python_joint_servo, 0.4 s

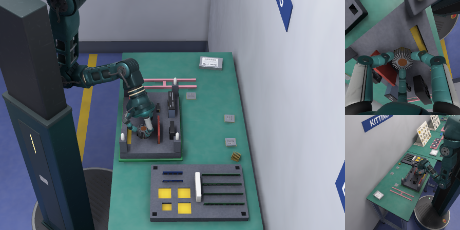R joints 71 -16 134 -24 -83 -144, 125 -258 73, 3 -6 -100, 35 94 -4, 44, tips 0 -30 152, 26 15 152, -27 16 152. Torso joints 731. Base. Camera -749 -1079 1351, 55 43 -71, 63 -78 1
arm.servo_j([1.233, -0.272, 2.334, -0.421, -1.440, -2.510])
arm.gripper.move(0.044)
arm.move_thumb(0.000, -0.030, 0.152)
arm.move_index(0.026, 0.015, 0.152)
arm.move_middle(-0.027, 0.016, 0.152)
torso.move(0.731)
base.move(0.000, 0.000, 0.000)

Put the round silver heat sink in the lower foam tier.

arm.servo_j([1.208, -0.231, 2.276, -0.448, -1.482, -2.515])
arm.gripper.move(0.030)
arm.move_thumb(0.000, -0.022, 0.148)
arm.move_index(0.014, 0.009, 0.146)
arm.move_middle(-0.014, 0.008, 0.147)
